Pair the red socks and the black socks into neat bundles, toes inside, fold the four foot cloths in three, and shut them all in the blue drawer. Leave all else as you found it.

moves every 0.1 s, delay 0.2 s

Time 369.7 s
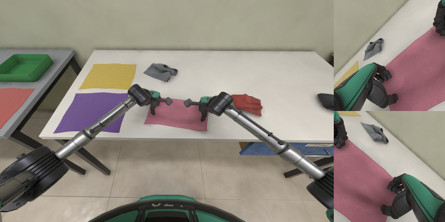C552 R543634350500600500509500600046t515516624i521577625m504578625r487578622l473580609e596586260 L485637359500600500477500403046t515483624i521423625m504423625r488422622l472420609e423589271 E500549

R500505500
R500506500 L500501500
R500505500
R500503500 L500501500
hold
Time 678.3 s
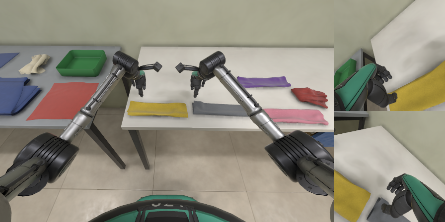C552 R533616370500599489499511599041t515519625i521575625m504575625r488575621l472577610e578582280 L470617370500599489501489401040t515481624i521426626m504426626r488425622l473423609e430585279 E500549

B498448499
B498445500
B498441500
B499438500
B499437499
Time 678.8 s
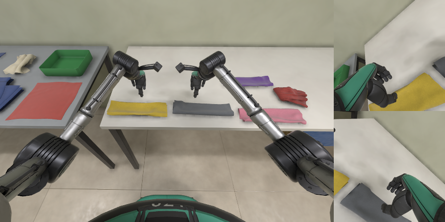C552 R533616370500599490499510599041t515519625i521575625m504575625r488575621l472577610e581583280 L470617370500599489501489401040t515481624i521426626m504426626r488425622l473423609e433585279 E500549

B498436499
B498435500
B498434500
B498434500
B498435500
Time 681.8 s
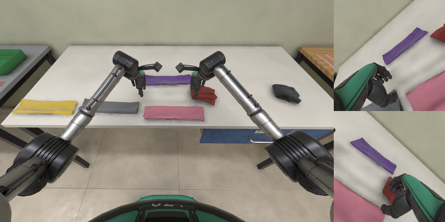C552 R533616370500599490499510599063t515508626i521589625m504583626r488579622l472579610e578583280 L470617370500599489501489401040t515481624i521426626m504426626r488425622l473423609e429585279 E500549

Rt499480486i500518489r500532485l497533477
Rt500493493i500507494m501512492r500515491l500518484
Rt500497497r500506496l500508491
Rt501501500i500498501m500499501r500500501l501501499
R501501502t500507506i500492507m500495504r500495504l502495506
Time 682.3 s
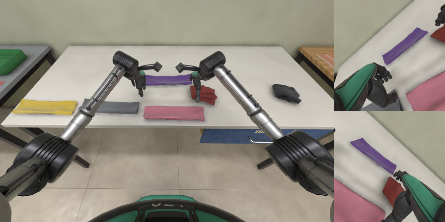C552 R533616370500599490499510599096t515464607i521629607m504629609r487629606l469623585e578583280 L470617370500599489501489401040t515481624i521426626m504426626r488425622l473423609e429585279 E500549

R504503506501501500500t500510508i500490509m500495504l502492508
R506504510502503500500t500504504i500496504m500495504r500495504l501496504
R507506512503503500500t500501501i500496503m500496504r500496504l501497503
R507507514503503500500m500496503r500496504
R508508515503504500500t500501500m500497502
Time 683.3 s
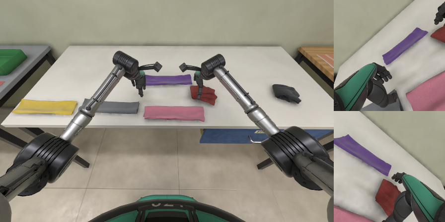C552 R539621382500600496508504600096t515474615i521618617m504619617r488620614l472616593e574581283 L470617370500599489501489401040t515481624i521426626m504426626r488425622l473423609e429585279 E500549

R506504510503502500500
R504502506502501500500
Rl500499501
R500500500
hold
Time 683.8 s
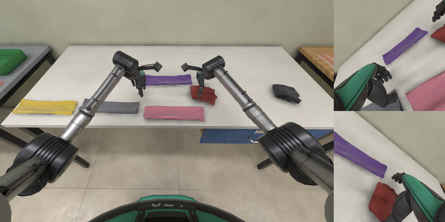C552 R542624387500600500511500599096t515475616i521619617m504619617r488620614l472617592e573580284 L470617370500599489501489401040t515481624i521426626m504426626r488425622l473423609e429585279 E500549

hold
R502503500500499500500
R504507501500498500500
R505511501501496500500
R505513502501495500500
R504515501501496500500
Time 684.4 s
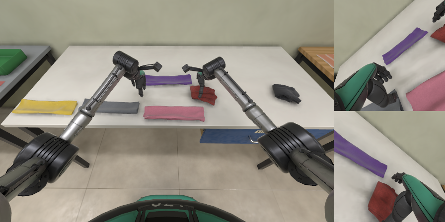C552 R543626388500600500509500600096t515475616i521619617m504619617r488620614l472616593e573580284 L470617370500599489501489401040t515481624i521426626m504426626r488425622l473423609e429585279 E500549

R502515501501497500500
R501516499
R500514499500499500500
R500512500
R500510500
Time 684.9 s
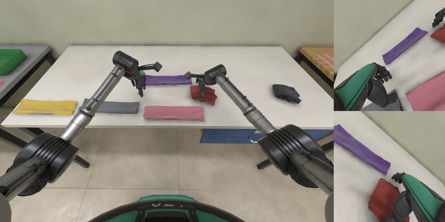C552 R545634388500600501504499600096t515475616i521619617m504619617r488620614l472616593e573581283 L470617370500599489501489401040t515481624i521426626m504426626r488425622l473423609e429585279 E500549

hold
R500502499
hold
hold
R500498500t500502501i500494503m500498502r500497502l500497503
R500497499t500508505i500489507m500492506r500492506l500492506
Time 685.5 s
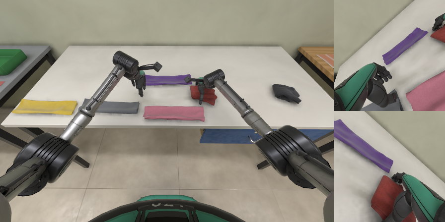C552 R545638388500600501503499600096t515475616i521619617m504619617r488620614l472616593e572582283 L470617370500599489501489401040t515481624i521426626m504426626r488425622l473423609e429585279 E500549

R500496499t500512507i500486507m500488507r500488507l500489508
R500497499i500486505m500487505r500487505l500490507
R501497500t500507503i500484503m500487503r500487502l500491506
R501499500t500509502i500489500m500489501r500490501l500492504
Rt500511501i500492499m500489500r500488500l500493503
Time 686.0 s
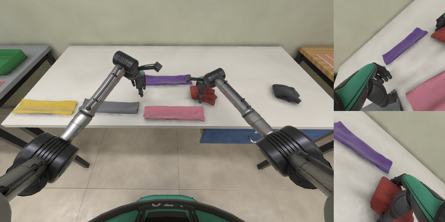C552 R545636388500600501503499600096t515488623i521596626m504601625r488601621l472601604e573582283 L470617370500599489501489401040t515481624i521426626m504426626r488425622l473423609e429585279 E500549

R500499500t500508501i500491499m500488500r500487500l500493503
Rt500507500i500488500m500487500r500488500l500499501
Rt500509500i500494500m500488500r500494500l501496502
Rt500513500i500495500m500495500r500495500l501491502
Rt500508500i500499500r500495500l500489502
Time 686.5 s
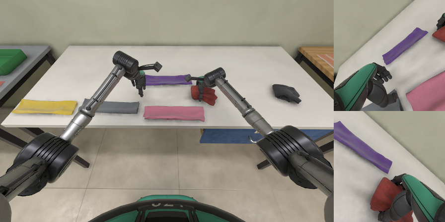C552 R545636388500600501503499600065t515503624i521583625m504583625r488585621l472593608e573582283 L470617370500599489501489401040t515481624i521426626m504426626r488425622l473423609e429585279 E500549

Rt501514500i500490500m500496500r500491500l500488500
Rt502528497i500482498m500490499r500492500l500491500
Rt503537491i500476495m500486497r500493500l500493500
Rt502526493i500482496m500487498r500491500l500491500
Rt500507498i500491499m500490500r500488500l500488500
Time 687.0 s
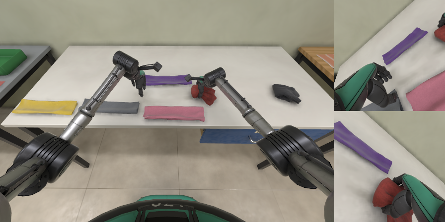C552 R545636388500600501503499600021t516533622i521565623m504573624r488575621l473577609e573581283 L470617370500599489501489401040t515481624i521426626m504426626r488425622l473423609e429585279 E500549

Rt499497501i500495500m500495501r500489500l500489500
Rt499496502i500495501m500496501r500491500l500492500
Rt499496502i500497501r500493500l500494500
Rt500497501r500495500l500496500
Rm500498501r500495500l500496500
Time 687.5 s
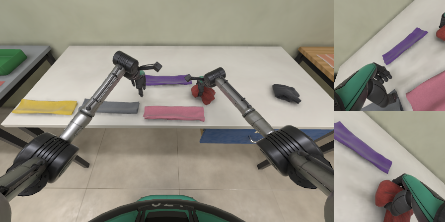C552 R545635388500600501503499600017t515530623i521560625m504563624r488560622l473561609e573581283 L470617370500599489501489401040t515481624i521426626m504426626r488425622l473423609e429585279 E500549

Rt500499501
Rt500499501
Rr500498499l500498500
Ri500498500m500498500r500497499l500498500
hold
Rl500499500
Ri500498500r500498500l500499500
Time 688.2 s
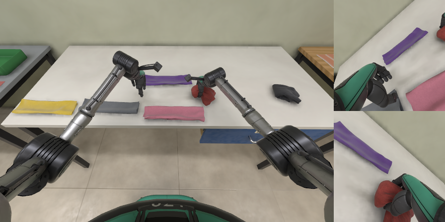C552 R545636388500600501503499600017t516527624i521558625m504560625r487554622l472556609e573581283 L470617370500599489501489401040t515481624i521426626m504426626r488425622l473423609e429585279 E500549

hold
R500496499t500502500m500499500l500499500
R500493499r500498500l500499500
R500489500i500498500l500499500
R500487500m500499500l500499500
R500485499l500499500
R500484498t500503500m500499500r500498499l500499500
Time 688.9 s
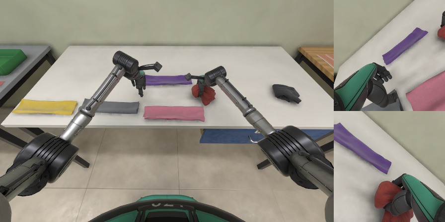C552 R545632388500600501503499600016t516527625i521557626m504559625r487553622l472555609e574581283 L470617370500599489501489401040t515481624i521426626m504426626r488425622l473423609e429585279 E500549

R500483498501500500500i500498500l500499500
R500483497502500500500m500499500l500499500
R500484494502500500500t499504499i500497499m500498499r500498500l500498500
R500484492502500500500r501497500
R500485491502500500500e512501494
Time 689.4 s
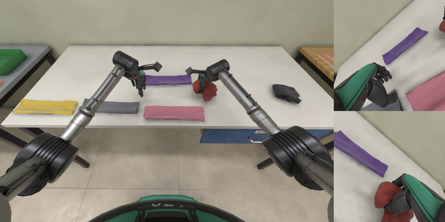C552 R545623386500600503503497600015t515527625i522556626m504558625r487552622l472553609e577581281 L470617370500599489501489401040t515481624i521426626m504426626r488425622l473423609e429585279 E500549

R500486490502500500500m500499500
R499488490502500500500
R500489490502500500500
R500491491
R500493493501500500500
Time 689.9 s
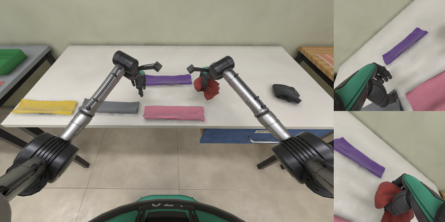C552 R545617382500600507503493600014t515528625i522556626m504557625r488550622l472552609e582582277 L470617370500599489501489401040t515481624i521426626m504426626r488425622l473423609e429585279 E500549

R500495496
hold
hold
hold
hold
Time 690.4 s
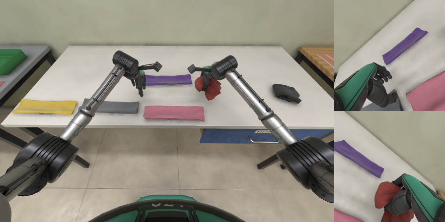C552 R545614379500600509504491600014t515528625i522556626m504557625r488550622l472552609e584583276 L470617370500599489501489401040t515481624i521426626m504426626r488425622l473423609e429585279 E500549

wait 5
B500498500
B499495500
B498491500
B497486500
B496481500
B495477500
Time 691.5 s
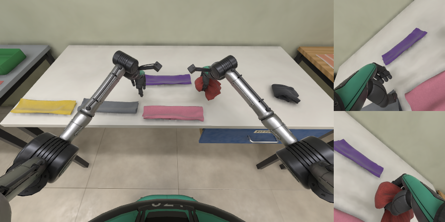C552 R545614379500600509503491600014t515528625i522556626m504557625r488550622l472552609e585583276 L470617370500599489501489401040t515481624i521426626m504426626r488425622l473423609e430585279 E500549

B495473500
B494469500
B493466500
B492462500
B492459501
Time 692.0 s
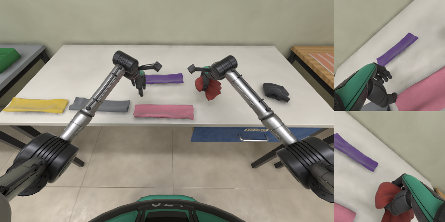C552 R545614379500600509503491600014t515528625i522556626m504557625r488550622l472552609e586583276 L470617370500599489501489401040t515481624i521426626m504426626r488425622l473423609e431585278 E500549

B491455501
B490452500
B489450500
B489448500
B489445500
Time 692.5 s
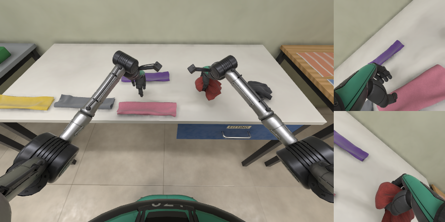C552 R545614379500600509503491600014t515528625i522556626m504557625r488550622l472552609e587583276 L470617370500599489501489401040t515481624i521426626m504426626r488425622l473423609e432585278 E500549

B489443500
B488442500
B488441500
B488441500
B488440501
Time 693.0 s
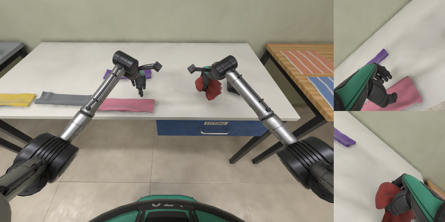C552 R545614379500600509504491600014t515528625i522556626m504557625r488550622l472552609e587583275 L470617370500599489501489401040t515481624i521426626m504426626r488425622l473423609e432585278 E500549

B487440501
R500500500 B487440500
B488441500
B488441500
B488443500
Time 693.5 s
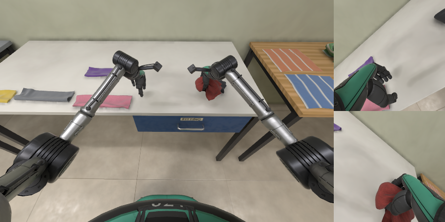C552 R545614380500600509504491600014t515528625i522556626m504557625r488550622l472552609e584583276 L470617370500599489501489401040t515481624i521426626m504426626r488425622l473423609e429585279 E500549

B489444500
B489446501
B489448500
B490451500
B491454500
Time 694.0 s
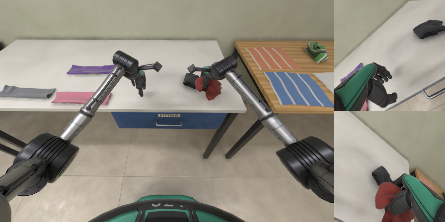C552 R545615379500600509504491600014t515528625i522556626m504557625r488550622l472552609e586583275 L470617370500599489501489401040t515481624i521426626m504426626r488425622l473423609e431585278 E500549

B491457500
B492460500
B493463501
B493467500
B494470500
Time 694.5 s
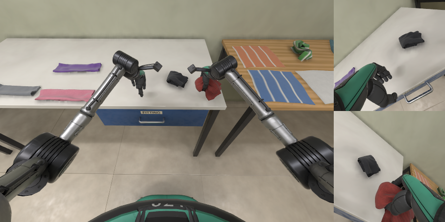C552 R545614380500600509504491600014t515528625i522556626m504557625r488550622l472552609e583583276 L470617370500599489501489401040t515481624i521426626m504426626r488425622l473423609e429585279 E500549

B495475500
B496479500
B496483500
B497487500
B498492500
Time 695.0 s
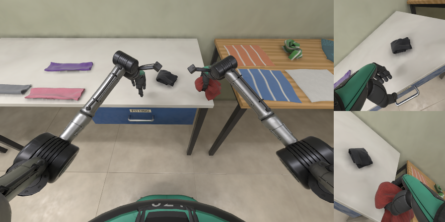C552 R545614380500600509504491600014t515528625i522556626m504557625r488550622l472552609e584583276 L470617370500599489501489401040t515481624i521426626m504426626r488425622l473423609e429585279 E500549

hold
hold
hold
hold
hold
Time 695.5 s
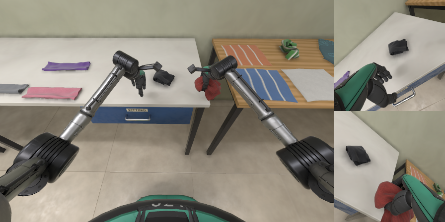C552 R545614379500600509503491600014t515528625i522556626m504557625r488550622l472552609e584583276 L470617370500599489501489401040t515481624i521426626m504426626r488425622l473423609e429585279 E500549

hold
hold
hold
hold
hold
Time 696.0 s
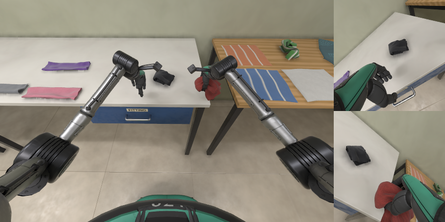C552 R545614380500600509504491600014t515528625i522556626m504557625r488550622l472552609e584583276 L470617370500599489501489401040t515481624i521426626m504426626r488425622l473423609e429585279 E500549

hold
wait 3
L498502494503500500500i500501500r500503500l500503500
L497504488506500500500t500491499i500505499m500503499
L495507483509500500500t500498500i500503500m500503500r500502500l500501500
L494508481511500500500t500494499i500504499m500502499l500501500
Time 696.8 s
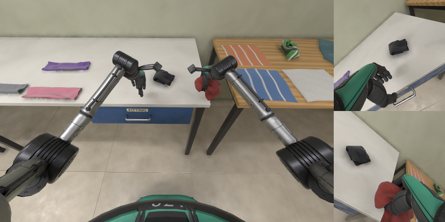C552 R545615379500600509504491600014t515528625i522556626m504557625r488550622l472552609e584583276 L469618367500600494501494400037t515479624i521427625m504426625r488427622l473425609e427587275 E500549

L493511480512500500500t501485496i500509498m500505499
L493514480514500500500t500501500i500499500m500501500
L493517482515500500500i500496501m500499501
L493519483515500500500
L493521485516500500500t500504501
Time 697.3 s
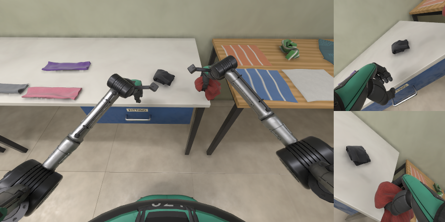C552 R545614380500600509503491600014t515528625i522556626m504557625r488550622l472552609e584583276 L466624358500599517501517401029t515474623i521430625m504430625r488428622l473426609e417594258 E500549

L492524485517500500500
L492527487517500500500
L493529489517500500500
L494530492517500500500
L495531494516500500500e527512469
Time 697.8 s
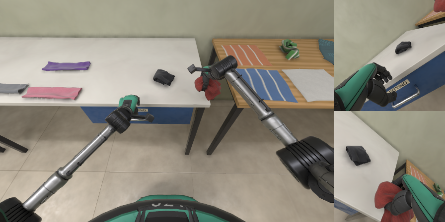C552 R545614380500600509503491600014t515528625i522556626m504557625r488550622l472552609e584583276 L463634353500590543500543410034t515478624i521429625m504429625r488428622l473426609e415599238 E500549

L497531498514500500500e534512476
L498530501512500500500e539511484
L498529503509500500500
L499527504507500500500
L500521506507500500500
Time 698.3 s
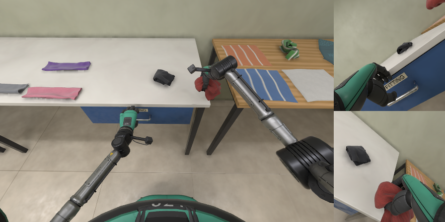C552 R545614380500600509504491600014t515528625i522556626m504557625r488550622l472552609e584583276 L461651352500576565500565424034t515478624i521429625m504429625r488428622l473426609e431604228 E500549

L499516506507500500500
L499509504
hold
L500500500500500500500
L500499500
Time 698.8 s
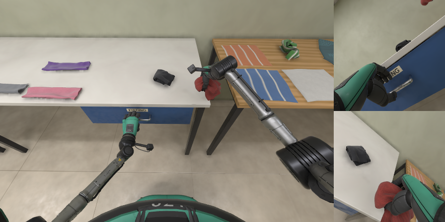C552 R545614379500600509503491600014t515528625i522556626m504557625r488550622l472552609e584583276 L461659355500571571500571429034t515478624i521429625m504429625r488428622l473426609e429603236 E500549

hold
hold
L500502501t500497500i500502500m500503500r500503500l500502500
L500505503t500496500m500501500l500503500
L500508505t501485497i500507499m500504499
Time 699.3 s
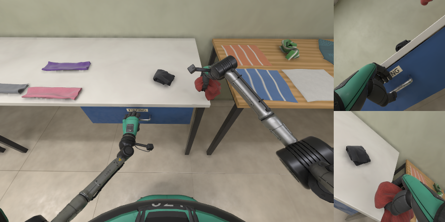C552 R545614380500600509504491600014t515528625i522556626m504557625r488550622l472552609e584583276 L461659355500571571500571429033t515477624i521429625m504429625r488429622l473427609e429603236 E500549

L500509507t500499500i500501500m500501500
L500510508t500491498i500505499m500504499
L500509508t499506501i500498500m500500501
L501509508m500499500
L500508509i500497501
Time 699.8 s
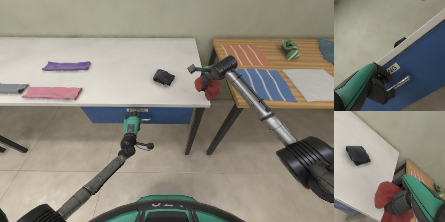C552 R545614380500600509504491600014t515528625i522556626m504557625r488550622l472552609e584583276 L460664359500571571500571429022t515470623i521433625m504433625r488431622l473429609e430603243 E500549

L500507508t500503501
L500504506
L500502503
hold
hold
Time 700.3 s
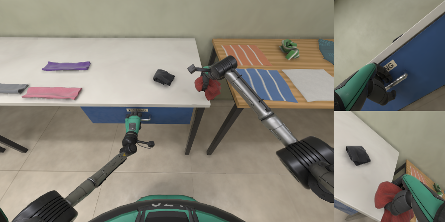C552 R545614380500600509504491600014t515528625i522556626m504557625r488550622l472552609e584583276 L460667362500571571500571429028t515475624i521431625m504431625r488431622l473429609e432602248 E500549

hold
L500500500
hold
Lt500497500i500503500m500502500r500503500l500503500
Lt500494500i500505500m500504500r500505500l500505500
Li500505500m500504500r500505500l500505500
Lt500495500i500505500m500504500r500505500l500505500
Lt500495500i500505500m500504500r500505500l500505500
Lt500495500i500505500m500504500r500505500l500505500
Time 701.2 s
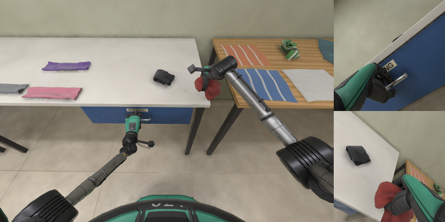C552 R545614380500600509504491600014t515528625i522556626m504557625r488550622l472552609e584583276 L460667362500571571500571429017t515469625i521437626m504436625r488437622l473435609e432602248 E500549

Lt500495500i500506500m500505500r500505500l500505500
Lt500495500i500506500m500505500r500505500l500505500
Lt500500499i500506500m500505500r500505500l500505500
Lt500501499i500506499m500505500r500505500l500505500
Lm500505500r500501500l500504500
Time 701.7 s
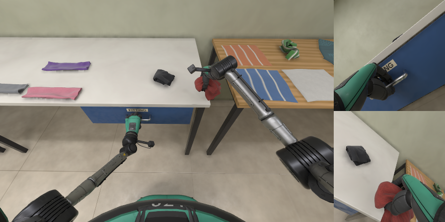C552 R545614380500600509504491600014t515528625i522556626m504557625r488550622l472552609e584583276 L460667362500571571500571429005t515465625i521446626m504444625r488445622l473444609e432602248 E500549

Li500501500m500505500
Lt501485495i499507497m500502498r500503499l500503500
Lt503471488i499515493m500504496r500504498l500502499
Lt505463481i498520490m501507495r501506497l501503499
Ll501504499
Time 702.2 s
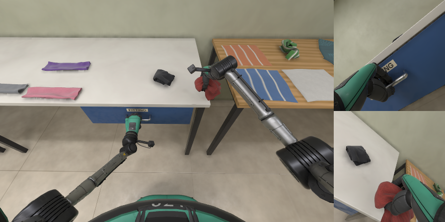C552 R545615379500600509504491600014t515528625i522556626m504557625r488550622l472552609e584583276 L460667362500571570500570429000t515462623i523450625m504449623r487447621l473446610e432602248 E500549

Ll501504499
Lm500505497
Ll502505498
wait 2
L500498497
L500498495
L500498494
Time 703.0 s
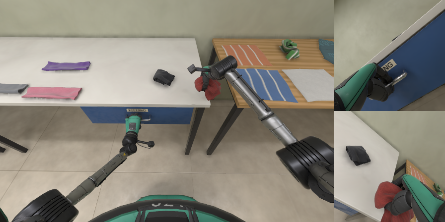C552 R545615379500600509504491600014t515528625i522556626m504557625r488550622l472552609e584583276 L460668361500571570499570429000t515461623i522450625m504450623r488447621l473446610e432602248 E500549

L500498494t504467483i497519490m500504498
L500498494
L500498494
hold
hold
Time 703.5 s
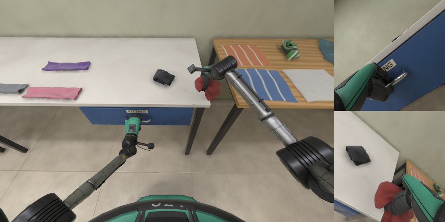C552 R545615379500600509504491600014t515528625i522556626m504557625r488550622l472552609e584583276 L460668359500571570499570429000t515461623i522450625m504450623r488448621l473446610e431602246 E500549

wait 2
Lm500503499l502505498
L500498498
L500498495
L500498492
L500498489
L500498487e498502486
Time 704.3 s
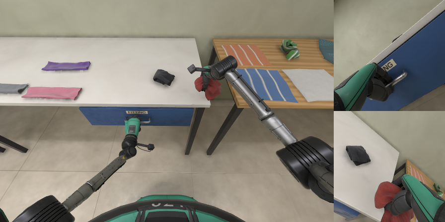C552 R545615379500600509504491600014t515528625i522556626m504557625r488550622l472552609e584583276 L460668357500571571499570429000t515461623i522450625m504451623r488448621l473446609e430603244 E500549

L500499485e498502484
L500499483
L499499482
L500499481
L500499480
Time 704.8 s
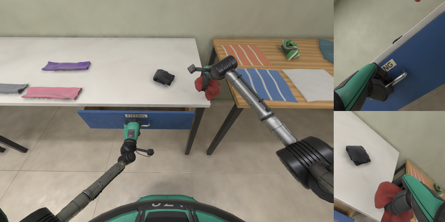C552 R545614379500600509504491600014t515528625i522556626m504557625r488550622l472552609e584583276 L460667350500571571499571429000t515461623i522450625m504451623r488448621l473445609e429603237 E500549

L500499479
L499499478
L499499478m501502499l503505498
L500499478
L500499479
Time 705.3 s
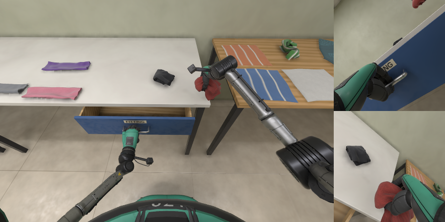C552 R545614379500600509504491600014t515528625i522556626m504557625r488550622l472552609e584583276 L460667340500571571499571429000t515461623i522450625m504451624r488448621l473445609e425603229 E500549

L500499479
L500499479
L500499480
L500499481e498497485
L500499482
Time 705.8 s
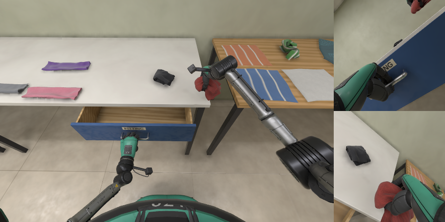C552 R545614379500600509504491600014t515528625i522556626m504557625r488550622l472552609e584583276 L460667330500571571499571429000t515461623i522450625m505451624r488448621l473445609e423601222 E500549

L500499484
L500499490
hold
Lm500501499
hold
